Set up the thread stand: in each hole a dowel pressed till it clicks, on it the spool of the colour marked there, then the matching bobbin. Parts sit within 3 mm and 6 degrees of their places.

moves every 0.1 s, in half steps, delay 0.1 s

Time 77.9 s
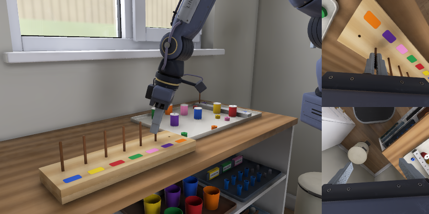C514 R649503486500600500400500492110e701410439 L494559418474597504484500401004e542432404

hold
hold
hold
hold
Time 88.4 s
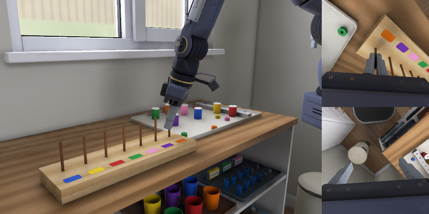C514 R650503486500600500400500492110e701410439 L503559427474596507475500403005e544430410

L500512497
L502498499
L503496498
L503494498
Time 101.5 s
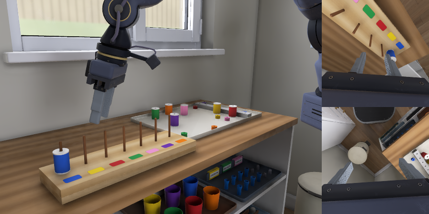C514 R649503486500600500400500492110e701410439 L466541389474596504483500401044e541436385

L580506568502538499500
L579506569500538500500
L580506571500540500500
L579506574502540499500
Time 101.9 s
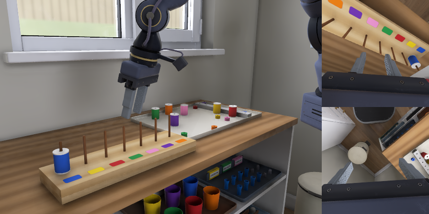C514 R649503486500600500400500492110e701410439 L484543406477597512453500412044e549427387

L580506578502540499500
L578506579500538500500
L580506585500540500500
L580506588500540500500
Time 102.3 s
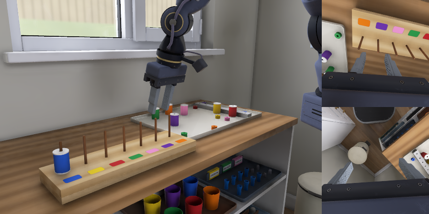C514 R649503486500600500400500492110e701410439 L499544421481597517432500427044e552424390

L577508588500538500500
L579508591500538500500
L577508590502536499500
L572506591500534497500
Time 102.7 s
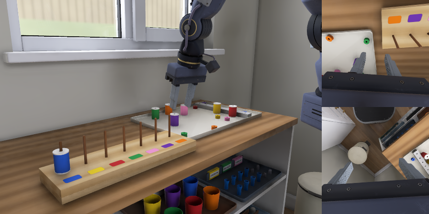C514 R649503486500600500400500492110e701410439 L515546440486597522414499449044e552423396

L570506595500536500500e485510540
L570506598500534500500
L567506594502532499500
L567508597502532499500
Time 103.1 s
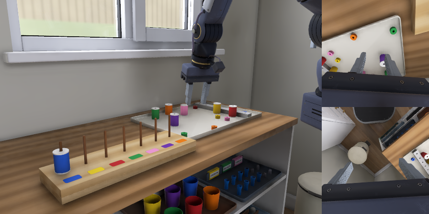C514 R649503486500600500400500492110e701410439 L531548463494597525403500474044e549425408

L562506598500532500500
L562506601500530500500
L558506599501528502500
L558506601501528502500
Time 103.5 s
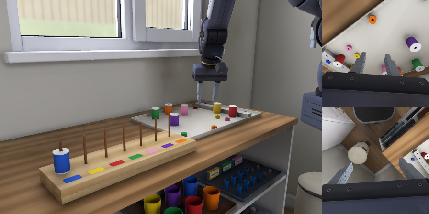C514 R649503486500600500400500492110e701410439 L542550482499597526400500494044e546429418

L553506602500526500500
L551506603502526499500
L548510598502524499500e489550564
L544512589500520500500e492550562
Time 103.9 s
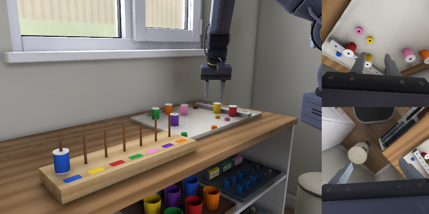C514 R649503487500600500400500492110e701410439 L552551503503597526401500513044e544437433

L534516572500516500500
L525516553501512502500
L516516536503508500500
L510512520
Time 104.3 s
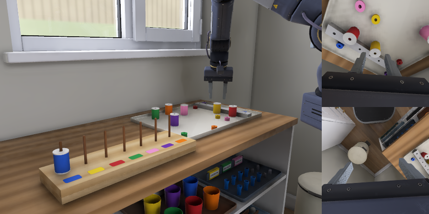C514 R649503486500600500400500492110e701410439 L559555518506597525403500524044e544446445

L504508509
L503504505
hold
hold
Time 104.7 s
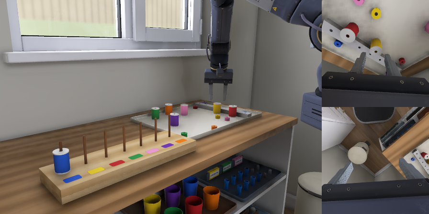C514 R649503486500600500400500492110e701410439 L559557520507597525403500525044e544449447

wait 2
L502514499
L502532499
L502536499
L500530497500500500484
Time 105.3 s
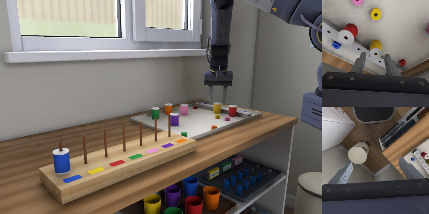C514 R649503486500600500400500492110e701410439 L559561520506596525403500525044e544451449

L500520497
L502512499
L502502499
hold
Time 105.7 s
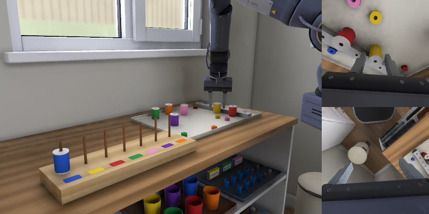C514 R649503486500600500400500492110e701410439 L559566520507597525403500525038e543454451

hold
hold
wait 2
L500476493500498500496
L496452481500492500500
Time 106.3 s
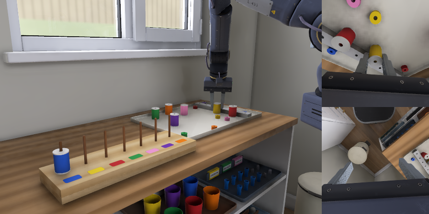C514 R649503486500600500400500492110e701410439 L559566520507597525403500525030e543454451

L486440456500482500500
L475442434500472500500
L468454417500466500500
L463466411498462501500e513442439
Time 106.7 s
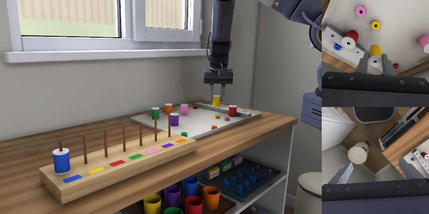C514 R649503486500600500400500492110e701410439 L555554510502596526400500509030e546439439

L460476406498460501500e514450441
L458480407500460500500e518454443
L454480405500460500500e521456443
L450478403500460500500e521460443
